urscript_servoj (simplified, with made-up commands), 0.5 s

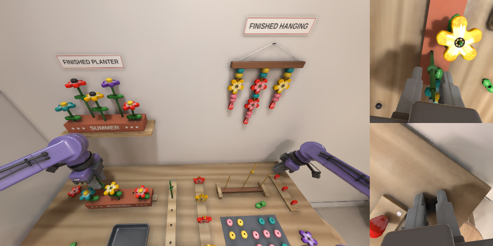R joints 110 100 56 85 -57 -77 -31, 403 -613 16, 23 15 -96, 56 -83 0, 17. L joints 115 63 67 114 -48 -103 -21, 460 263 150, 0 0 -100, -98 19 0, 26. Torso joints 712. Base. Camera 135 -20 642, 78 -18 -60, -22 -97 0
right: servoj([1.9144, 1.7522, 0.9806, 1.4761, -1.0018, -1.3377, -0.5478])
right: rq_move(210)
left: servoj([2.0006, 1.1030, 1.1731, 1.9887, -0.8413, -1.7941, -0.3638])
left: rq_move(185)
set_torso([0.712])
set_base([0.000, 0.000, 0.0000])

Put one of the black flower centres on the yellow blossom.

right: servoj([1.9377, 1.8032, 1.0989, 1.5714, -1.0047, -1.5029, -0.4205])
right: rq_move(255)
left: servoj([2.0918, 1.0983, 1.1820, 1.9755, -0.7222, -1.8905, -0.3241])
set_base([0.000, 0.000, -0.0002])
